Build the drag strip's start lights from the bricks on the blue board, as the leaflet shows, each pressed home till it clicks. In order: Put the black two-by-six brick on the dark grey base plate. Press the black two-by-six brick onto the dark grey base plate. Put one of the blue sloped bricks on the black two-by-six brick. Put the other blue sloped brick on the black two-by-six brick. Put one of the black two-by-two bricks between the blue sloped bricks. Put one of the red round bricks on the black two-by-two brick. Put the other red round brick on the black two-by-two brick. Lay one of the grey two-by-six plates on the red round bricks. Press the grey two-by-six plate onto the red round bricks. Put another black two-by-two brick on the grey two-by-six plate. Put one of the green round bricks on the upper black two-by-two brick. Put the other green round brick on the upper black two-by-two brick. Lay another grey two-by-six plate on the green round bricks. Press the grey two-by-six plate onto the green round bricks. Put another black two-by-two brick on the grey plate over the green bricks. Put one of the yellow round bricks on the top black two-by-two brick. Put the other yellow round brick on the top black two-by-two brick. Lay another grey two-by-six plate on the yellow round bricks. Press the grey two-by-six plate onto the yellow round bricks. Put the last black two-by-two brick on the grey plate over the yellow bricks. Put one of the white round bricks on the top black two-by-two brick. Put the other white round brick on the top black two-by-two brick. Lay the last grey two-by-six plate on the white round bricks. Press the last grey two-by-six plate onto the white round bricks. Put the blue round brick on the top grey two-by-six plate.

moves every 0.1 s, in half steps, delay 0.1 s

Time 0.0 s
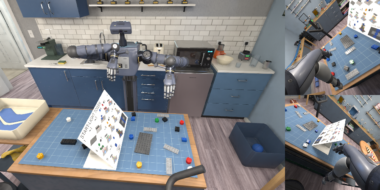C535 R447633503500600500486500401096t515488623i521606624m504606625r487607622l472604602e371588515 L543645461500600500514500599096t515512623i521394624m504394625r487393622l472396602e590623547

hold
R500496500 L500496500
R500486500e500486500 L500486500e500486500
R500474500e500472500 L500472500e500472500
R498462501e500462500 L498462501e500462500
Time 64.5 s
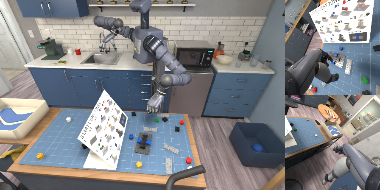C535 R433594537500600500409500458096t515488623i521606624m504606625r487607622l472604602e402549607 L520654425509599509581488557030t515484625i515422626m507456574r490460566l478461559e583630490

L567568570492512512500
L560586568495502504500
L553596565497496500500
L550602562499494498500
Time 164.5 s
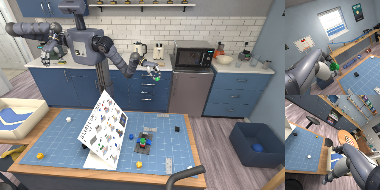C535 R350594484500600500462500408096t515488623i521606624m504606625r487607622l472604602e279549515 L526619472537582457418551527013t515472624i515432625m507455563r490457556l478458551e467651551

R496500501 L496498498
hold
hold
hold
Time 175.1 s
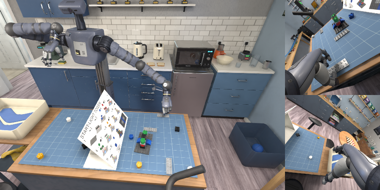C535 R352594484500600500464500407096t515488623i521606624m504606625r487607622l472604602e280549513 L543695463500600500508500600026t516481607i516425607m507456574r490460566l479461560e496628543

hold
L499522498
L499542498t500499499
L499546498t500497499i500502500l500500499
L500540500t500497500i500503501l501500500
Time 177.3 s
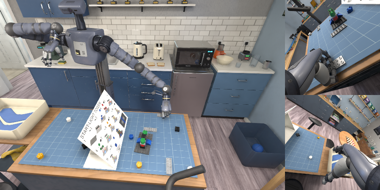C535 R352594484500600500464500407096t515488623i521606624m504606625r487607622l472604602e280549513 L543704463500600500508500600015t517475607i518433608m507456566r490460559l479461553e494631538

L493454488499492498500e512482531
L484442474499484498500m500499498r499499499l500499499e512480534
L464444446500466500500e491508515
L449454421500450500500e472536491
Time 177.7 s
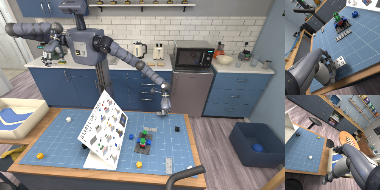C535 R352594484500600500464500407096t515488623i521606624m504606625r487607622l472604602e280549513 L540695459500600500498500600015t517475607i518433608m507456564r490459557l479460552e496628544

L442464406500440500500r500498499l500499499e472540469
L441470401500438500500e473538447
L438472398500436500500
L436470395498432501500
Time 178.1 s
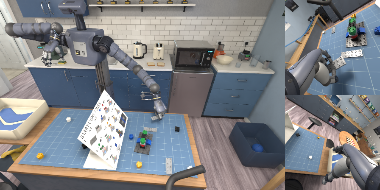C535 R352594483500600500464500407096t515488623i521606624m504606625r487607622l472604602e280549513 L527687439500600501457500590016t517475607i518433608m507455563r490457556l478459551e490636538

L436468392498430501500
L436470392500430500500
L436470392500430497500
L436472395499434498500
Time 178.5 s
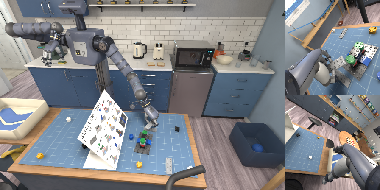C535 R352594484500600500464500407096t515488623i521606624m504606625r487607622l472604602e280549513 L513681416499600500418499557016t517475607i518433608m507455563r490457556l478459551e479642513

L448480413499446498500
L464496439499462498500
L479502468500478500500
hold
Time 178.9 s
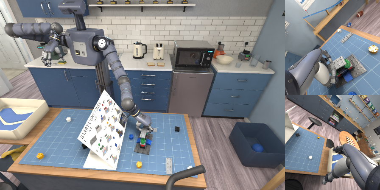C535 R352594483500600500464500407096t515488623i521606624m504606625r487607622l472604602e280549513 L503679400500600500403500524016t517475607i518433608m507455563r490457556l478459551e465638487

L500500500
hold
hold
hold
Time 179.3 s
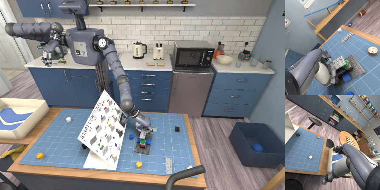C535 R352594484500600500464500407096t515488623i521606624m504606625r487607622l472604602e280549513 L503679399500600500403500522016t517475607i518433608m507455563r490457556l478459551e464636485

hold
hold
hold
L500514500496496501500
L500528500493494503500
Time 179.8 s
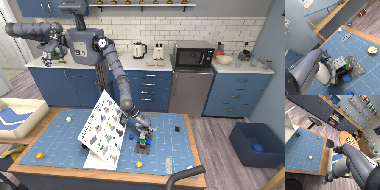C535 R352594484500600500464500407096t515488623i521606624m504606625r487607622l472604602e280549513 L503679399500600500403500523016t517475607i518433608m507455563r490457556l478459551e464636485

L500532500
L500526500
L499518498
L500512500
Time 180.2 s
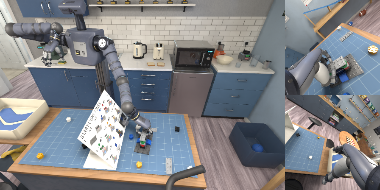C535 R352594483500600500464500407096t515488623i521606624m504606625r487607622l472604602e280549513 L503685399498600497402499520016t517475607i518433608m507455563r490457556l478459551e462638485

L500506500
hold
hold
hold
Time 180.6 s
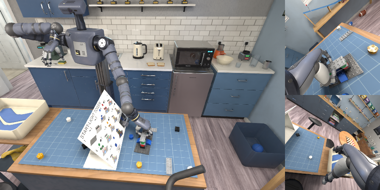C535 R352594484500600500464500407096t515488623i521606624m504606625r487607622l472604602e280549513 L503686399498600496402499520016t517475607i518433608m507455563r490457556l478459551e462638485

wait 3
L501504502
L503504503
L504504502
L504502502
hold
hold
L501502502
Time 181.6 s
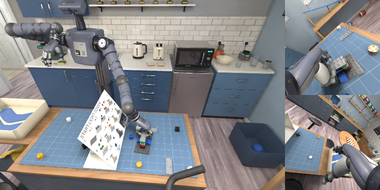C535 R352594484500600500464500407096t515488623i521606624m504606625r487607622l472604602e280549513 L503686399498600497402499520016t517475607i518433608m507455563r490457556l478459551e462638485

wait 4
Lt502486494
hold
hold
L501506502
L500512500
L500514500
L502516499
L502514499
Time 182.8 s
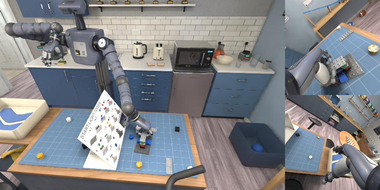C535 R352594484500600500464500407096t515488623i521606624m504606625r487607622l472604602e280549513 L503686399499600496402500520016t518475607i519433608m507455563r490457556l478459551e462638485

L500510500t501489496i501511496
Lt500496499i500504499
Lt500501500i500499500
Lt500503500i500498500
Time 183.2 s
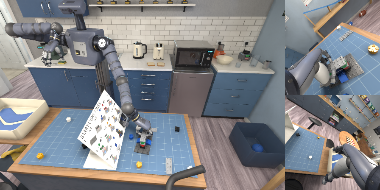C535 R352594484500600500464500407096t515488623i521606624m504606625r487607622l472604602e280549513 L503686399499600496402499520016t517475607i518433608m507455563r490457556l478459551e462638485

Lt500504500i500497500
Lt500505500i500496500
Lt499505500i499493500m500501505r500502504l500500503
Lt499503500m500502507r500501504l500501503
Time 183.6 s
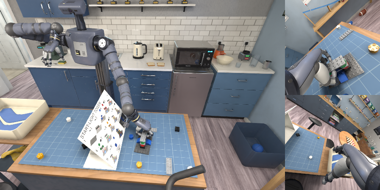C535 R352594483500600500464500407096t515488623i521606624m504606625r487607622l472604602e280549513 L503688399498600497402499520022t518479607i518430608m507455563r490457556l478459551e462638485

Lt499501500i498497500m500501509r500502507l501502506
Ll500501504
L500496500t499503501i498496501m500499504r500500503l500500503
L500478500t499509509i499491511r500500502l500500502
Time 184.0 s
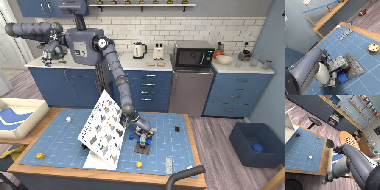C535 R352594484500600500464500407096t515488623i521606624m504606625r487607622l472604602e280549513 L503688399498600497402499520026t516482607i516425608m507457572r490459563l478460556e462638485

L501460502t499510511r500500502
L501452502t499507509
L497454500i500497503r500500502l501500501
L478472489503500500500i500498501
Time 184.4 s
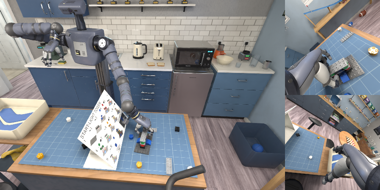C535 R352594483500600500464500407096t515488623i521606624m504606625r487607622l472604602e280549513 L503681399499600497402499520041t515492617i515415619m507456574r490459565l478460558e463637485

L457492478504500499500t500501501m500500501
L441504471503500497500
L442502470503500497500t500502502i500498502
L462502482t500502502
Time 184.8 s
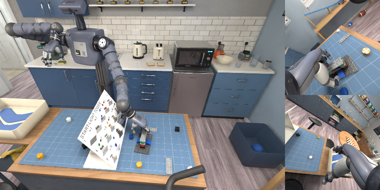C535 R352594484500600500464500407096t515488623i521606624m504606625r487607622l472604602e280549513 L495677395499600498402500520043t515493619i515413620m507456574r490459566l479460559e459636481

Lt500501502i500499502
hold
L501498502
hold
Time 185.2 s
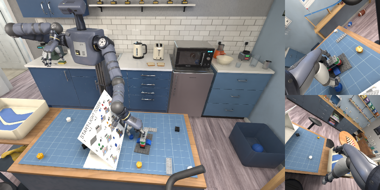C535 R352594484500600500464500407096t515488623i521606624m504606625r487607622l472604602e280549513 L490678393500600500402500520046t515495621i515412622m507456575r490459566l479460559e456635479

hold
hold
L500500500
L500506500
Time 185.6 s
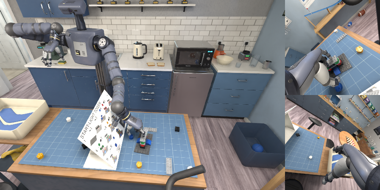C535 R352594483500600500464500407096t515488623i521606624m504606625r487607622l472604602e280549513 L490678393500600500402500520046t515495621i515412622m507456575r490459566l479460559e456635479

L502516499
L499526498
L497534500
L497536503
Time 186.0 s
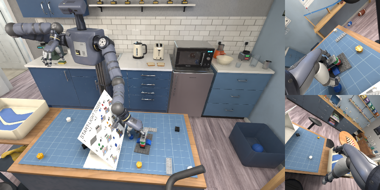C535 R352594484500600500464500407096t515488623i521606624m504606625r487607622l472604602e280549513 L490681393500600500402500520046t515495621i515412622m507456575r490459566l479460559e455635479

L495542504
L497544505
hold
L501532502i500503502
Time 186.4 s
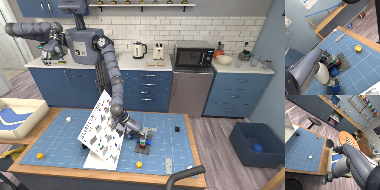C535 R351594485501600499464500407096t515488623i521606624m504606625r487607622l472604602e280549513 L490683393503600497402504520047t515495621i515409621m507456575r490459566l479460559e454636479

L503516500i500504502
L504504499
L506494501i501504502
L503484500t499500500i501503501
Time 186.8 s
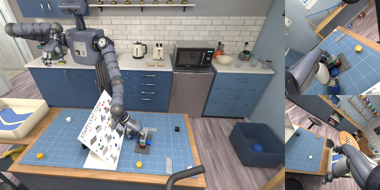C535 R352594484500600500464500407096t515488623i521606624m504606625r487607622l472604602e280549513 L490682392502600498402503520046t515494621i514411622m507456575r490459566l479460559e455636479

L501474502
L501472514t500500499i500499499
L506482536t501500500
L510494551e528528547
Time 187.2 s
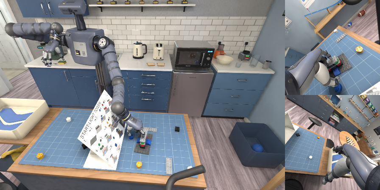C535 R352594483500600500464500407096t515488623i521606624m504606625r487607622l472604602e280549513 L491678393500600499402500520044t514494621i515414623m507456575r490459566l479460559e456636479

L514502556t499500501
L511510542t499500500i500499500
L505520519
L498530504
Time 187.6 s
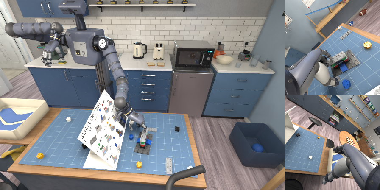C535 R352594484500600500464500407096t515488623i521606624m504606625r487607622l472604602e280549513 L493678404500600499402500520045t514494622i515412622m507456575r490459566l479460559e461642489

L496542501
L494544502
L494556505t499500500
L495560504i501502501
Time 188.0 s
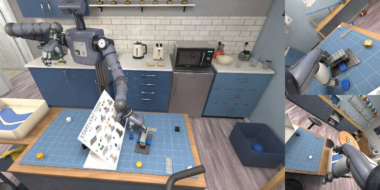C535 R351594484500600500464500407096t515488623i521606624m504606625r487607622l472604602e280549513 L493682404502600498402502520046t514494621i514410621m507456575r490459566l479460559e460643490

L498556501i501504502
L501542502i501506503
L503522500
L506506498i501508503
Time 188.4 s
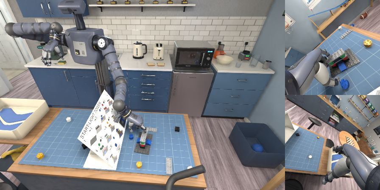C535 R351594485501600499464500407096t515488623i521606624m504606625r487607622l472604602e280549513 L492683404505600496402506520047t513494621i514408620m507456575r490459566l479460559e459644491

L506494498
L503484500i501506501
L500474500
L497472500i500501500
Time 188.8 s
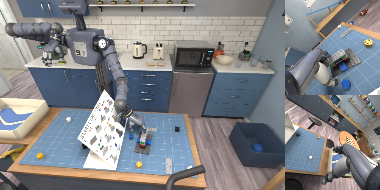C535 R352594483500600500464500407096t515488623i521606624m504606625r487607622l472604602e280549513 L493681404501600499402501520043t513494621i515414623m507456575r490459566l479460559e460643490

Li500497499
Li499496499
hold
hold
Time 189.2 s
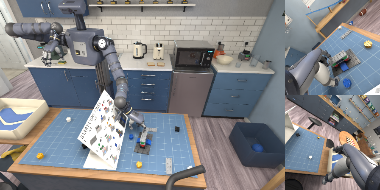C535 R352594484500600500464500407096t515488623i521606624m504606625r487607622l472604602e280549513 L493678404500600500402500520044t513494621i515414622m507456575r490459566l479460559e461642490

hold
hold
hold
L490498488
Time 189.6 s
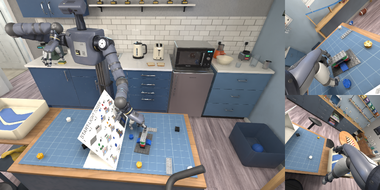C535 R352594483500600500464500407096t515488623i521606624m504606625r487607622l472604602e280549513 L493678404500600500402500520045t513494621i515412622m507456575r490459566l479460559e461642489

L483500475
L486508480
L494516492
L497528500
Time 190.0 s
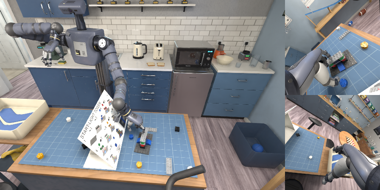C535 R352594483500600500464500407096t515488623i521606624m504606625r487607622l472604602e280549513 L491678401500600500402500520045t513494621i515412622m507456575r490459566l479460559e459641486

L498536504
L497542505
L495552507i501499501
L497550505
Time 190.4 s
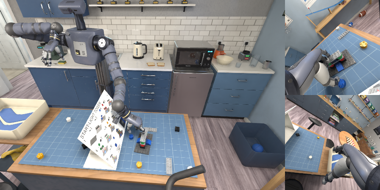C535 R351594485500600500464500407096t515488623i521606624m504606625r487607622l472604602e280549513 L490681401502600497402502520045t513494621i515412621m507456575r490459566l479460559e457641487

L500546503t501501500
L504530502
L506510501
L507498499t501500500i500503502
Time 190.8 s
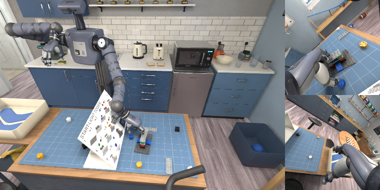C535 R351594485500600499464500407096t515488623i521606624m504606625r487607622l472604602e280549513 L490682401504600497402505520046t514494621i515410621m507456575r490459566l479460559e457642487

L504488499
L501482502i500500501
L501478502i500499500
L500484503
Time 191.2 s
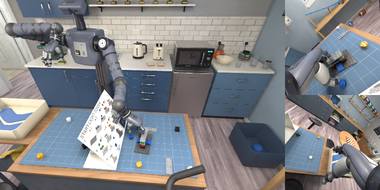C535 R352594483500600500464500407096t515488623i521606624m504606625r487607622l472604602e280549513 L491680401500600499402500520045t515494621i515413623m507456575r490459566l479460559e458641487

Li500499499
Lt499500500
hold
hold
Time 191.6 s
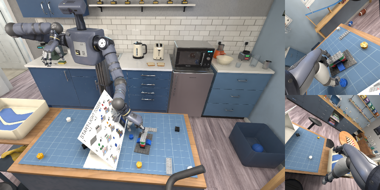C535 R352594484500600500464500407096t515488623i521606624m504606625r487607622l472604602e280549513 L490678401500600500402500520045t515494621i515412622m507456575r490459566l479460559e458641486

hold
hold
hold
L502500483
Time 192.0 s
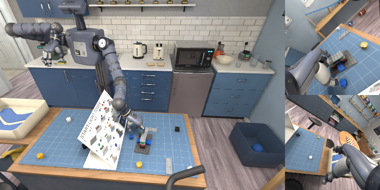C535 R352594484500600500464500407096t515488623i521606624m504606625r487607622l472604602e280549513 L491678401500600500402500520045t514494621i515412622m507456575r490459566l479460559e458641486

L505504468
L506512475
L501522492
L497534503
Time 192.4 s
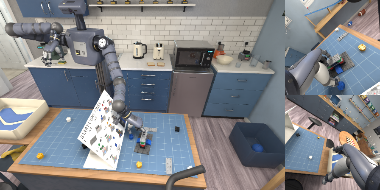C535 R352594483500600500464500407096t515488623i521606624m504606625r487607622l472604602e280549513 L491679396500600500402500520045t514494621i515412622m507456575r490459566l479460559e457638482

L495542504
L495546504
L494556505
L495558504i500501502
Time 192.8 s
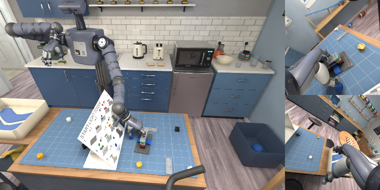C535 R351594485500600499464500407096t515488623i521606624m504606625r487607622l472604602e280549513 L491683396502600497402503520046t514494621i515411621m507456575r490459566l479460559e456638482

L500552503
L503534503t501500500i501504503e506500501
L504514502e509494498
L507500499i501505503e509492495
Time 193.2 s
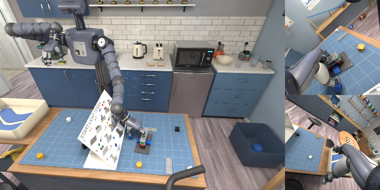C535 R351594485501600499464500407096t515488623i521606624m504606625r487607622l472604602e280549513 L490683396505600496402505520047t514494621i514409621m507456575r490459566l479460559e456639483

L506488501
L501478502i500502502
L498472501
L498480501t499500500i500499499
